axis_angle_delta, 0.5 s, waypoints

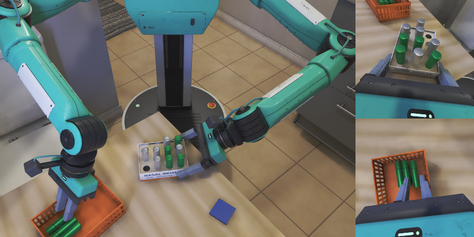R 804 -240 43, 36 -34 -87, -68 -73 0, 23. L 641 24 24, 11 -85 -51, -99 -13 0, 97. Camera 1116 22 696, -68 0 -74, 0 100 0

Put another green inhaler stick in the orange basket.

right position: -2.5 3.6 3.9; rotation: 0.68 0.71 0.19 5.3
left position: 0.0 0.0 -0.1; rotation: -0.90 -0.36 0.26 0.1; gripper: 9.2
